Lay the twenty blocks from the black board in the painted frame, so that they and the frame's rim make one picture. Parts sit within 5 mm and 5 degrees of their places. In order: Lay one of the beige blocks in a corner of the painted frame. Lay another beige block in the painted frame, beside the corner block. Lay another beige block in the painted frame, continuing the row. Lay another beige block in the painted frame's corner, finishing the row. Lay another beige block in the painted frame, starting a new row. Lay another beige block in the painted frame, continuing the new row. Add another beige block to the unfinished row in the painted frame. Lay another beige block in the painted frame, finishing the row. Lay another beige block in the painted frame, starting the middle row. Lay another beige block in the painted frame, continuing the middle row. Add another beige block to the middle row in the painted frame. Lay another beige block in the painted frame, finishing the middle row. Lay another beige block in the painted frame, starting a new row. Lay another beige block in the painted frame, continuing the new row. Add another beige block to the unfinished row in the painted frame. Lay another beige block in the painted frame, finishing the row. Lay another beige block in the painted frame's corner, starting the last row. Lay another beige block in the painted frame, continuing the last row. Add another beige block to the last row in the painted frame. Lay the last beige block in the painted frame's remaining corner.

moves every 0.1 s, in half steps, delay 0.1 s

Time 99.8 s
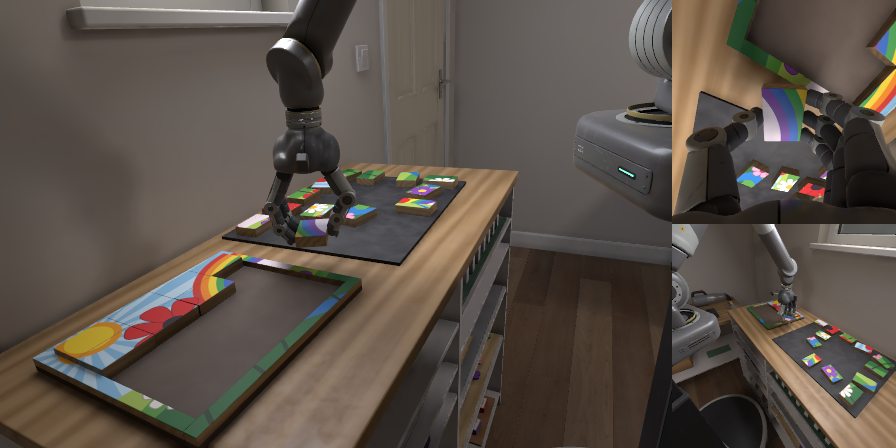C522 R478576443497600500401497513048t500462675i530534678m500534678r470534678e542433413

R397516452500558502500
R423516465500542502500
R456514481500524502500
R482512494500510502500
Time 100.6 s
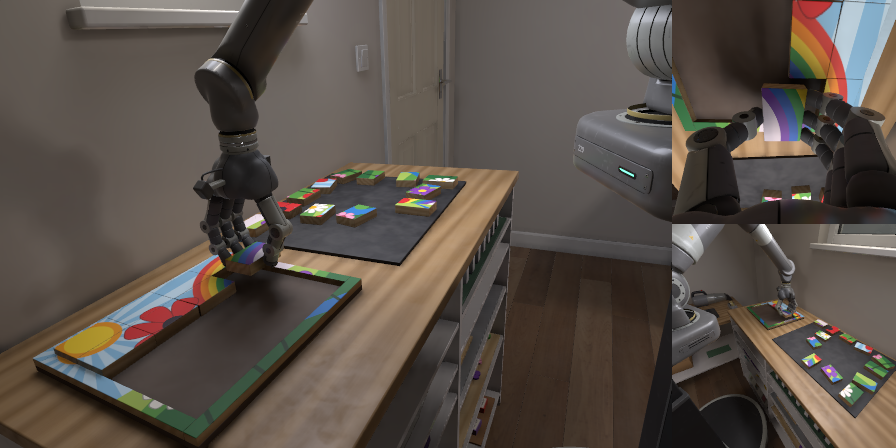C522 R456581433497600502415497552048t500462675i530534678m500534678r470534678e528448401

hold
R502506500
R500514500
R500520500
R500522500
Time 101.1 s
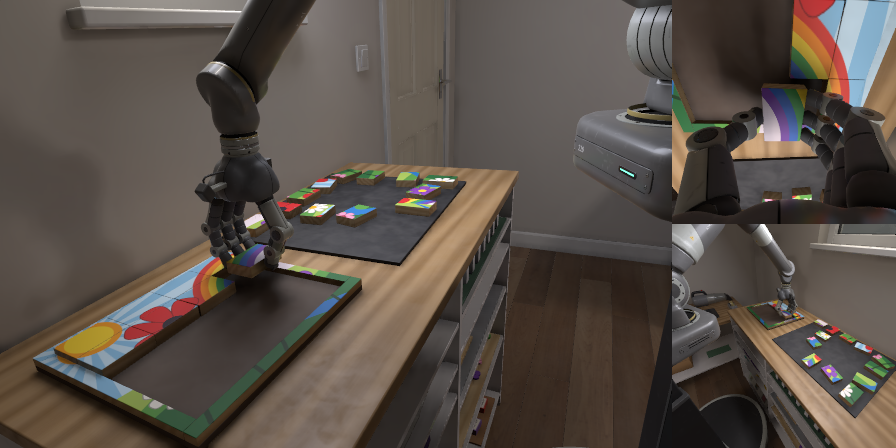C522 R457582433497600502415496552048t500462675i530534678m500534678r470534678e527449401

R498514496
R496504492e496506488
R496500492
R498502496
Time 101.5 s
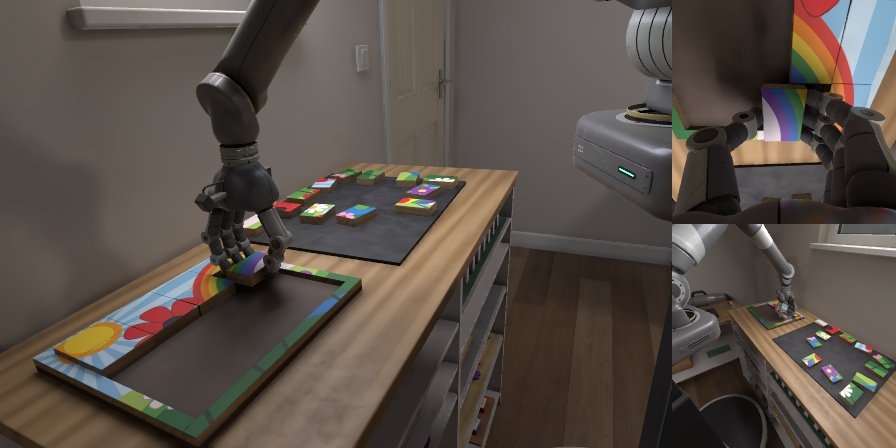C522 R456585432497600502415496552048t500462675i530534678m500534678r470534678e526451400

R500510500
R500518500
R500516500
R500510500
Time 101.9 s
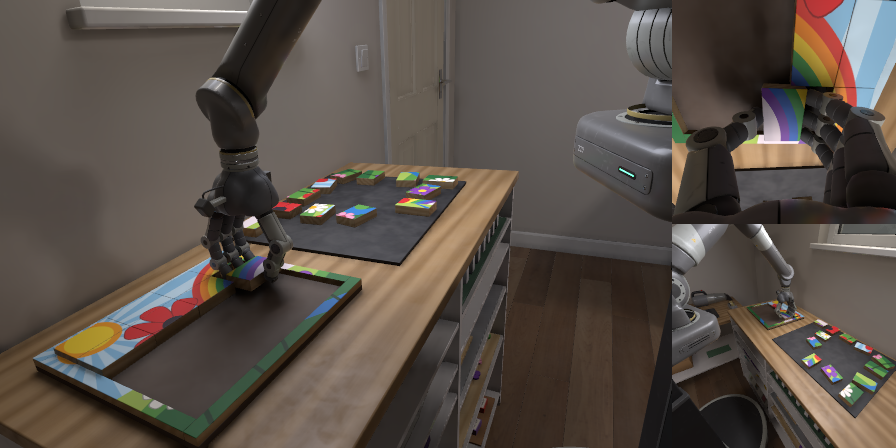C522 R456588432497600502415497552048t500462675i530534678m500534678r470534678e525452400

R500504500
hold
hold
R500500500502500502500t500513498i500493499m500493499r500494499
R500500500502500504500t500499500i500499500m500499500r500499500
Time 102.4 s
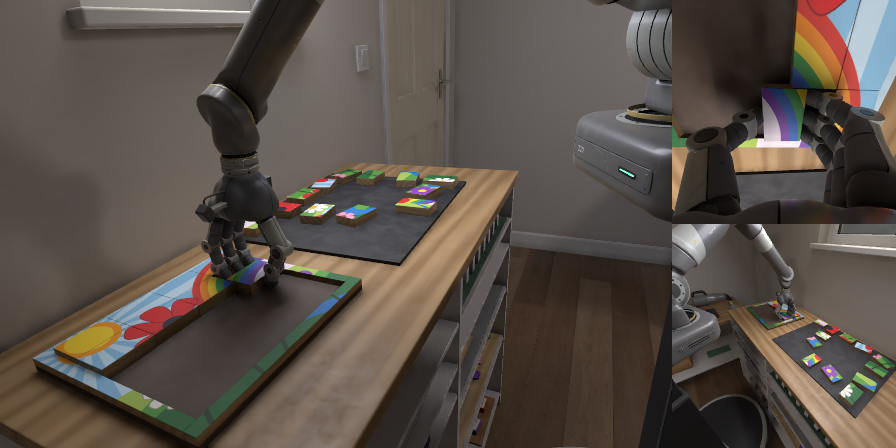C522 R456589432497600502415496552048t500462675i530534678m500534678r470534678e524453400

R502496498504500506500t500498500i500501500m500501500r500501500
R504492498506500510500t500498500i500503500m500503500r500503500
R504488498510500516500t500497500i500504500m500504500r500504500
R504484498512500520500
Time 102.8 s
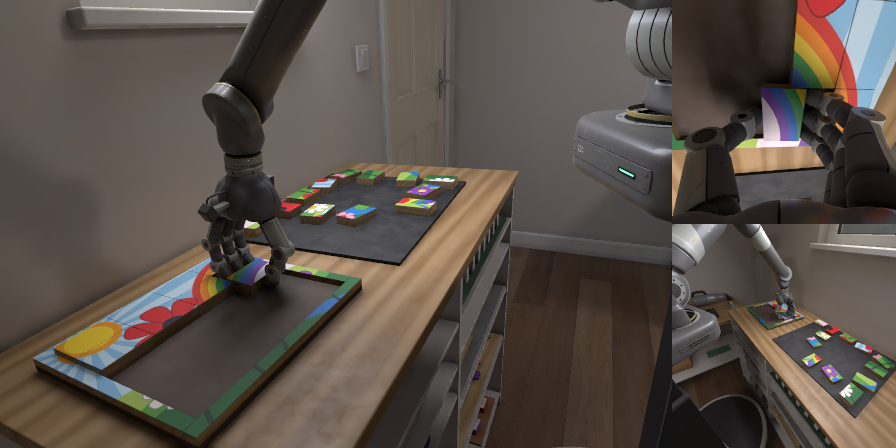C522 R456588432492600505415491552052t500459676i530535678m500536678r470536678e526451399

R502488500510500514500t500498500i500504500m500504500r500503500
R496494504506500506500
R484500510
R474500513r500501500
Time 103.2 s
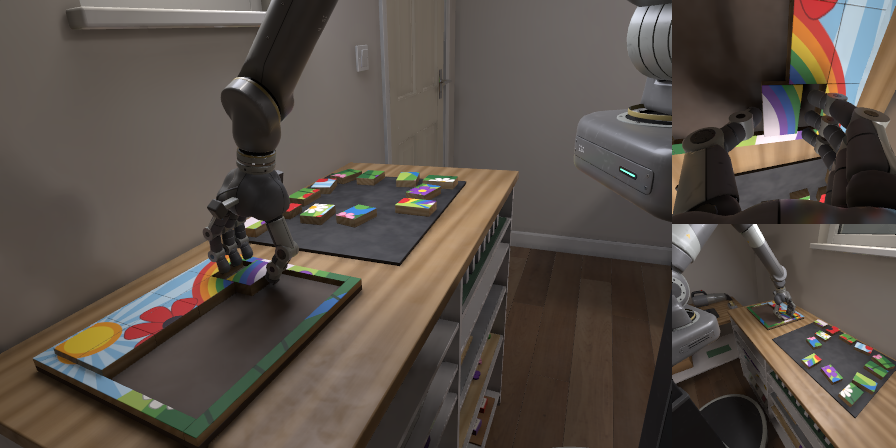C522 R456586432482598511417478551059t500457676i530540678m500540678r470539678e530446395

R472500517
R472500517
R480500514500500502500
R490500506
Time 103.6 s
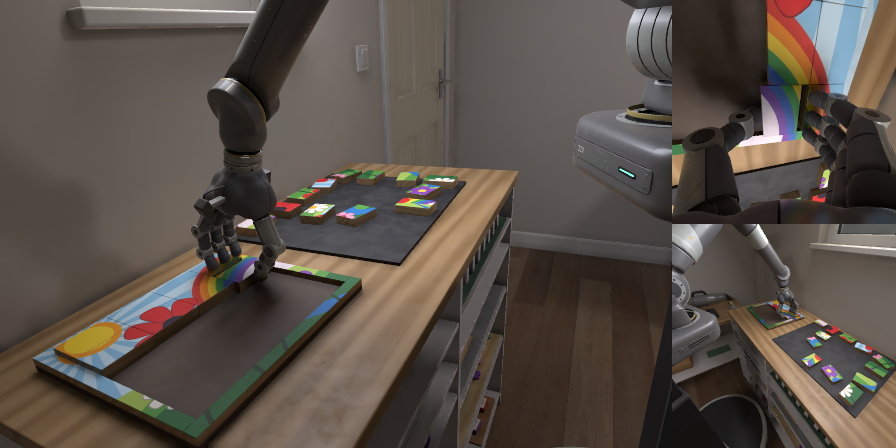C522 R450586435482598512416478551060t500457676i530540678m500540678r470540678e527450397

hold
R498500500
hold
hold
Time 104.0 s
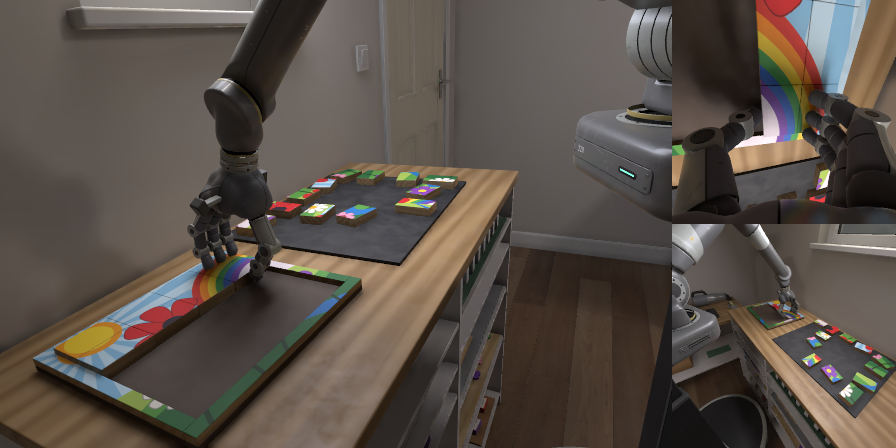C522 R448586436481598512417478551060t500457676i530540678m500540678r470540678e526450398

R500494500t500496500i500504500m500504500r500505500
R500488500t500492500i500507500m500507500r500508500
R502476502t500493500
R504464508t500496500
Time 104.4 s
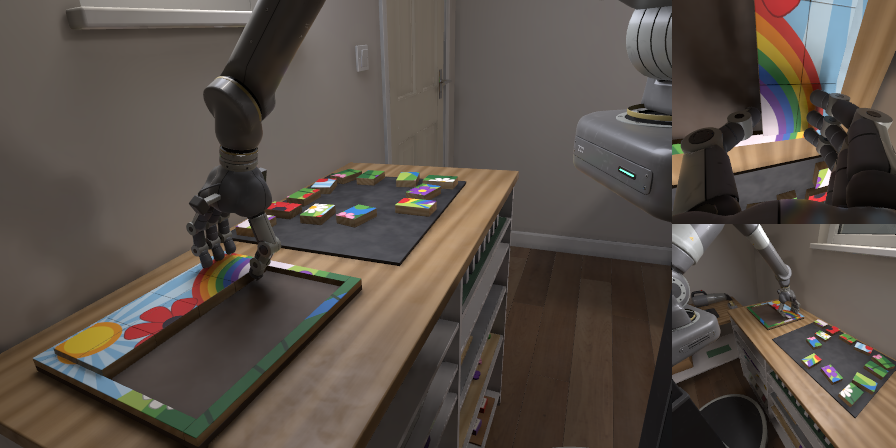C522 R448585436481597512417478551066t500454676i530543678m500544678r470544678e527450398

R509460528500498498500
R515464554500496496500
R524478588500496496500
R532490613500494496500
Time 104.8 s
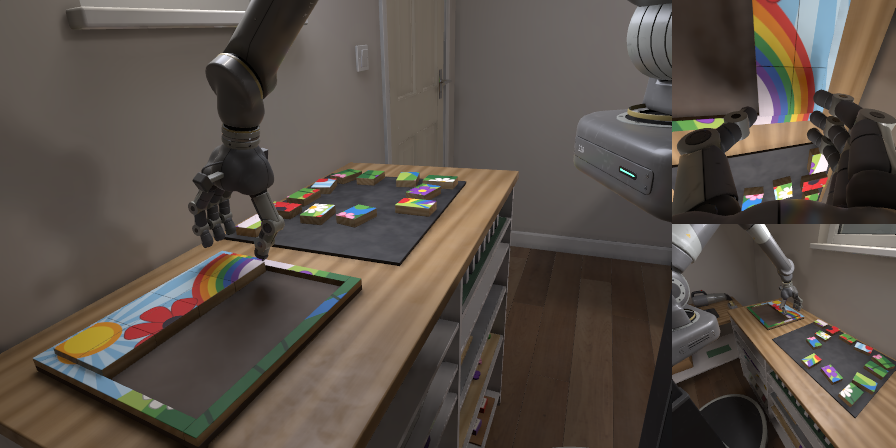C522 R450578440481598512416478549073t500451676i530547678m500547678r470547678e530445401

R536498625500492496500
R536500629502492496500
R536500629502492494500
R536500627502492494500
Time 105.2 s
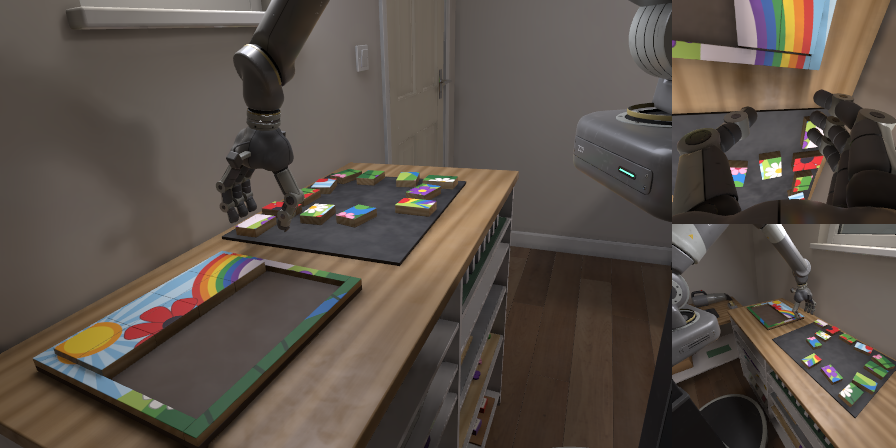C522 R457575466484598511413481545073t500451676i530547678m500547678r470548678e532446417

R538500629502492496500
R536500627502492496500
R535498629502492496500
R536500627502492496500
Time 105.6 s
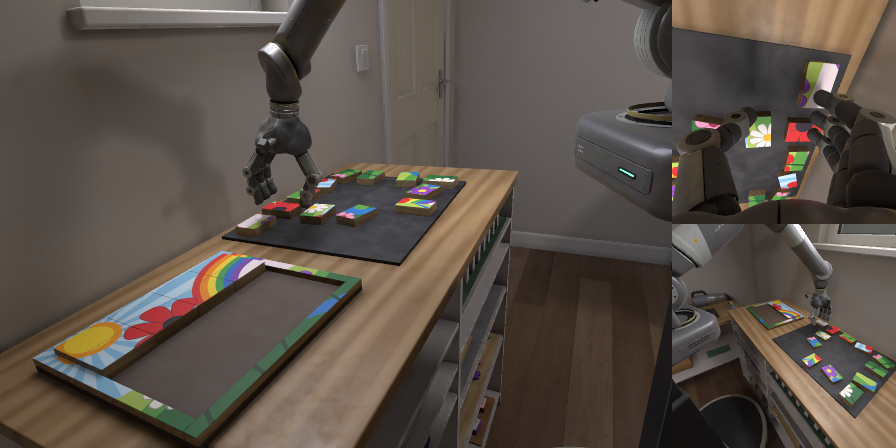C522 R465575494487599511409484539073t500451676i530547678m500547678r470548678e534451434

R538500629502492496500
R536500627502492496500
R536502627504492496500e511560568
R536506625504492496500e513570568
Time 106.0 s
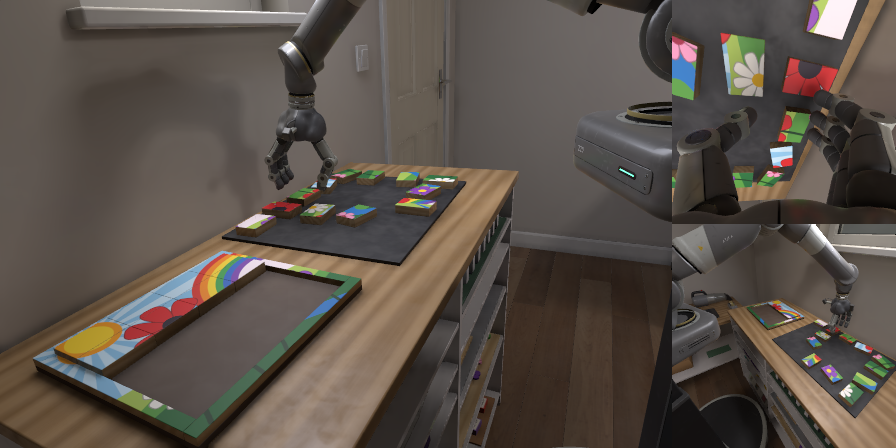C522 R474575526491599512406487532073t500451676i530547678m500547678r470548678e537461451

R532508615504492498500e519574570
R530510607504492498500e523582566
R524512590502494498500e523592556
R519514572502496498500
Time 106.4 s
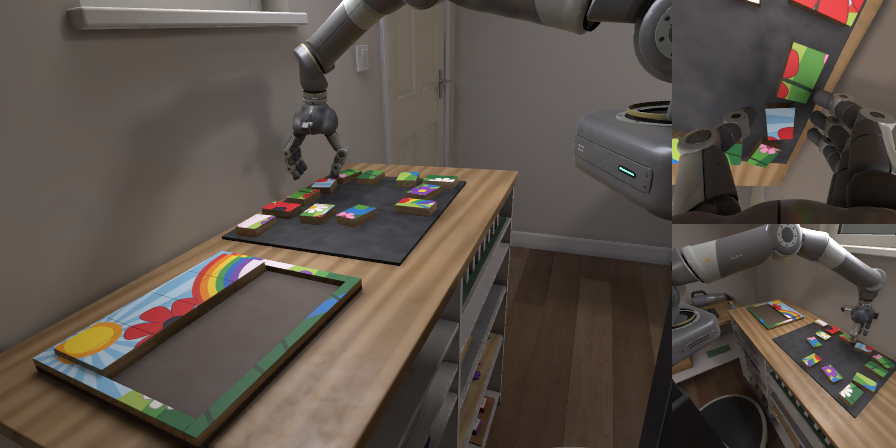C522 R481577552493599513404490526073t500451676i530547678m500547678r470548678e541479467

R511514548
R504512522504498500500
R500506506
R498502500
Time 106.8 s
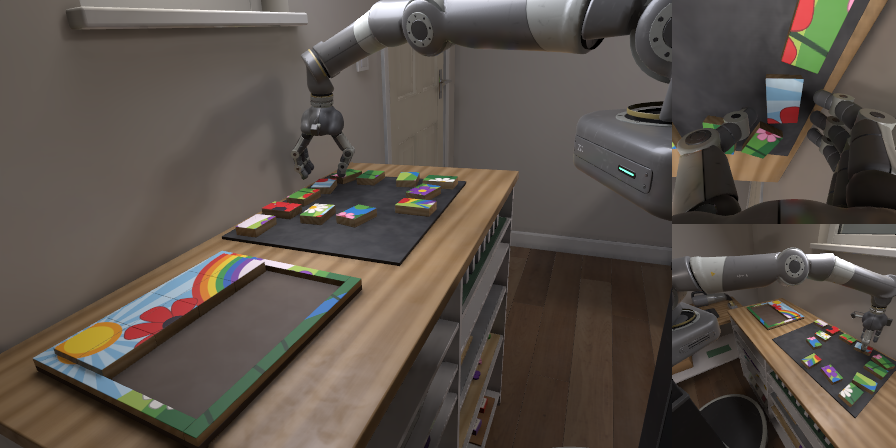C522 R485580564494599513403491523073t500451676i530547678m500547678r470548678e545495474

hold
hold
hold
R498500498t500501500i500499500m500499500r500499500
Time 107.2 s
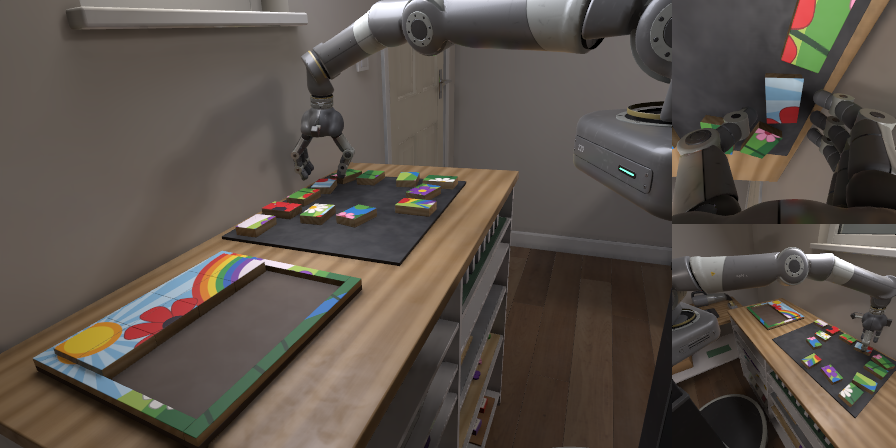C522 R485581564494599514403491523073t500451676i530547678m500547678r470548678e544494474

R498506500t500505500i500495500m500495500r500495500
R498514500498500500500
R500528500t500505500i500495500m500495500r500495500
R498536500t500505500i500495500m500495500r500495500
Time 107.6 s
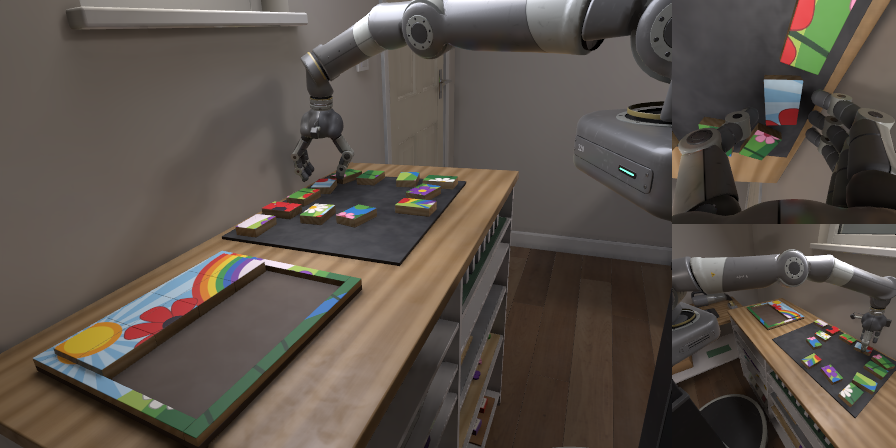C522 R484582563494599514403491523066t500454676i530544678m500544678r470544678e545497474

R498530500t500505500i500495500m500495500r500495500
R500518500t500505500i500495500m500495500r500495500
Rt500505500i500495500m500495500r500495500
R500502500t500505500i500494500m500494500r500495500
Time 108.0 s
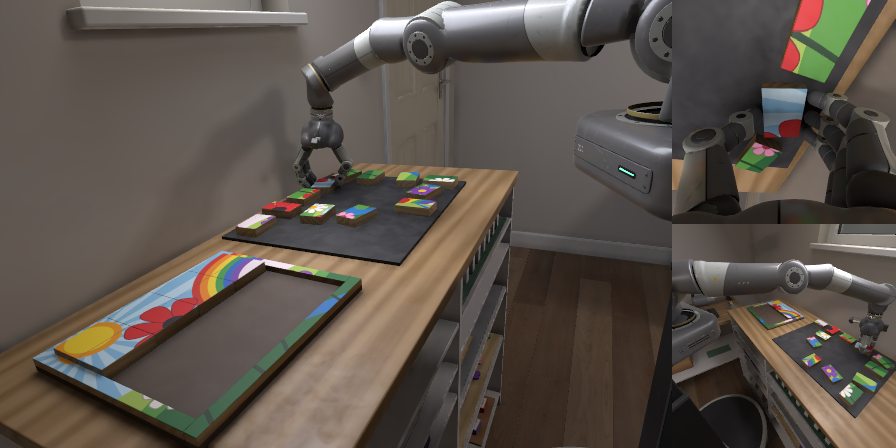C522 R484589563494599513403491523056t500459676i530538678m500538678r470539678e545502475

Rt500505500i500494500m500494500r500495500
Rt500499500i500499500m500499500r500495500
Rt500505499i500498499m500497499r500498499
Rt500515497i500493498m500493498r500494498
Rt500524493i500488497m500488497r500490497
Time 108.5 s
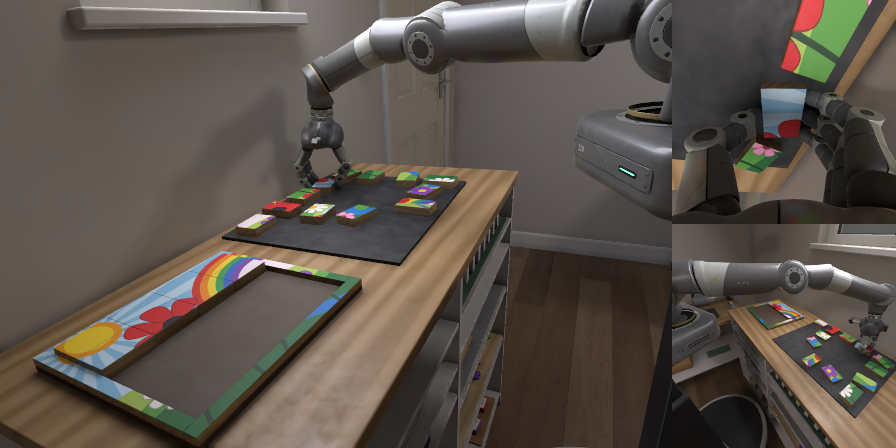C522 R484589563494599513403491523051t500460676i530534679m500535679r470534678e545502475

R500496500t500526493i500487497m500487497r500488498
R498486500m500486497r500488497
R498466500i500486497r500487497
R500450496
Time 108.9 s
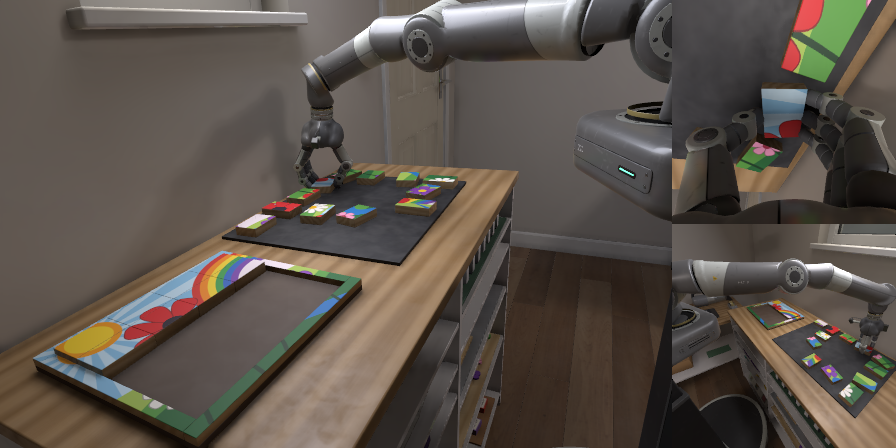C522 R484588563494599513403491523048t500462675i530533678m500534678r470534678e545501475

R496446480500502500500
R489454456
R481470430500504500500
R478486412500504500500
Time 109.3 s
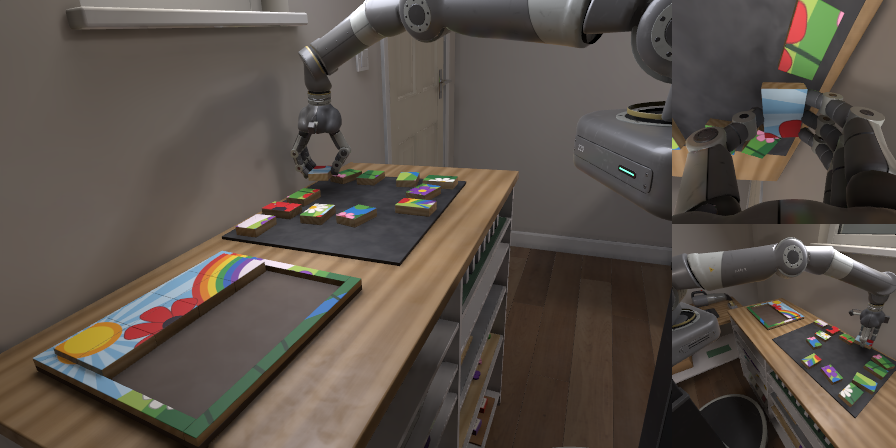C522 R483577559493599513403490524048t500462675i530533678m500534678r470534678e542486471

R474496395500504500500
R470498379500506498500
R469498367500506498500
R467498363498506498500
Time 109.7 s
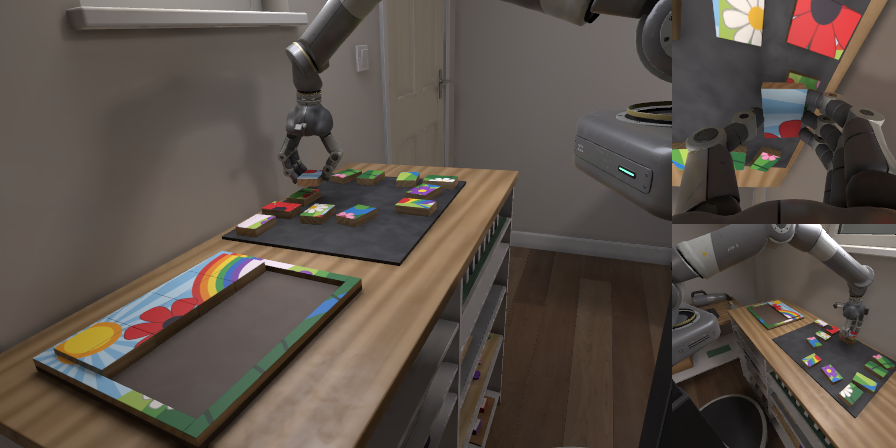C522 R478575540493599514404490527048t500462675i530533678m500534678r470534678e537466455

R469500365498506498500
R467500367498506500500
R467500365498506500500e480468414
R467500365498506498500e480476412
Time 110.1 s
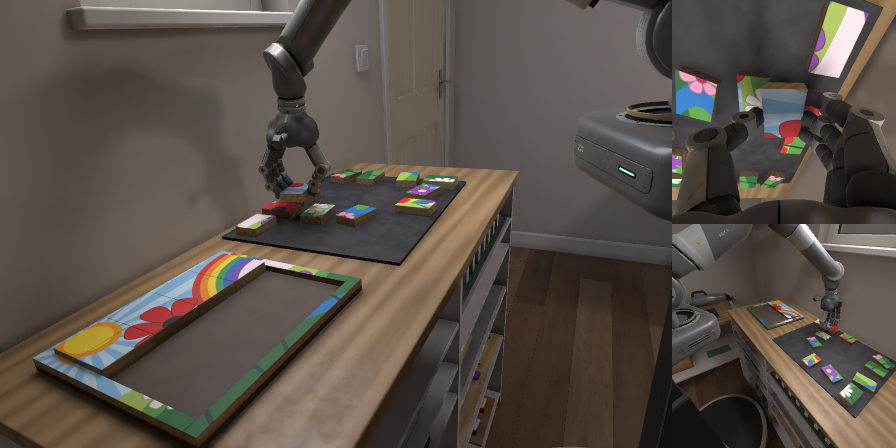C522 R469575506494599514406490532048t500462675i530533678m500534678r470534678e533454437

R467500365500506498500
R467500369500506498500
R467498367498506500500
R467498367498506500500
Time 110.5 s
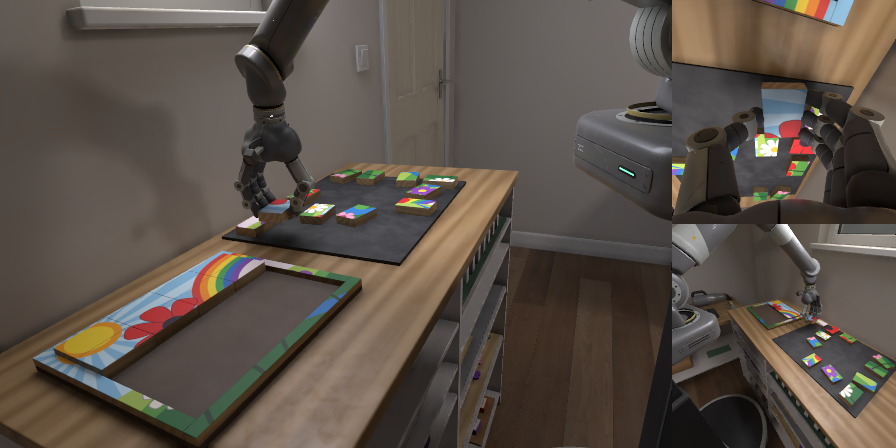C522 R463575480495599515407490536048t500462675i530533678m500534678r470534678e529449418

R467500367500506498500
R467500367500506498500
R467500365498506500500
R467498367498506500500
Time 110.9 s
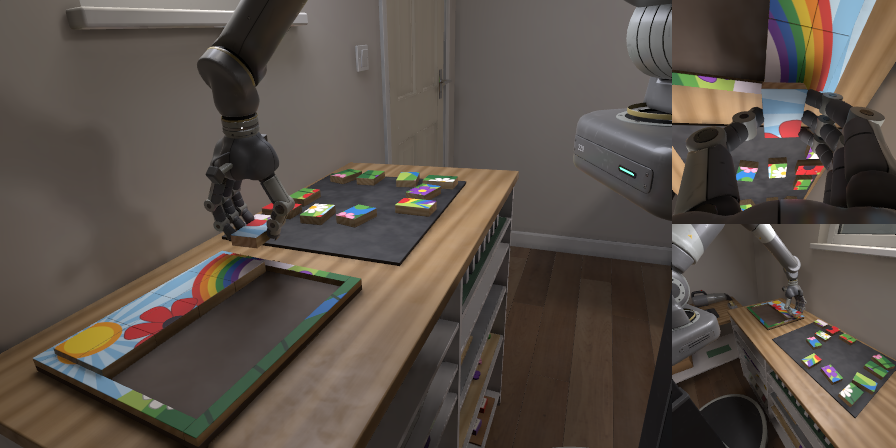C522 R455575446496599515409491541048t500462675i530533678m500534678r470534678e528448400

R467498367
R465500367500504500500
R467502365500506500500
R467502367500506500500
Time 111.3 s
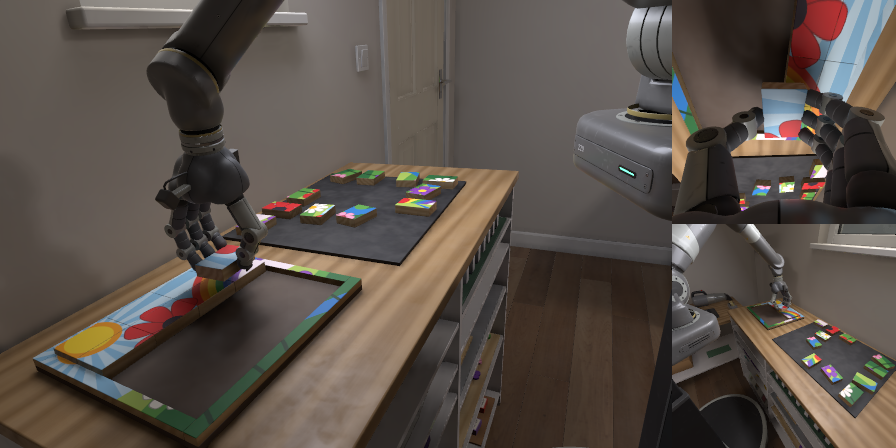C522 R447575416497599514411491545048t500462675i530533678m500534678r470534678e527451384

R469504369498506500500
R466508371498506500500
R470512385500504500500
R478514410500504502500
